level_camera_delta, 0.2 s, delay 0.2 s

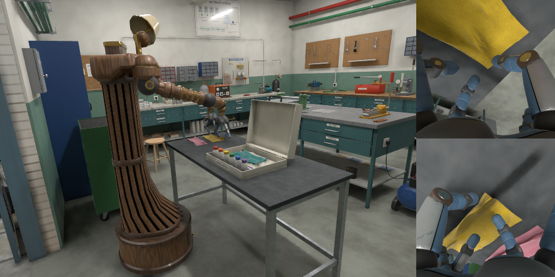R 101 543 2153, 0 100 0, -93 0 -37, 44, tips 0 -32 179, 146 0 157, 0 32 178, -146 0 158. L 9 542 2333, -1 100 0, -95 -1 -31, 40, tips 0 30 179, 142 0 161, 0 -30 179, -146 0 157. Base. Camera 590, -1 26 97, 100 5 0

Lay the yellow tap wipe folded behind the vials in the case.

R497522501500500500500t500499500i500500500m500501500r500500500 L500521500500500500501t500500500i507500494m500500500r499500500 B500500500
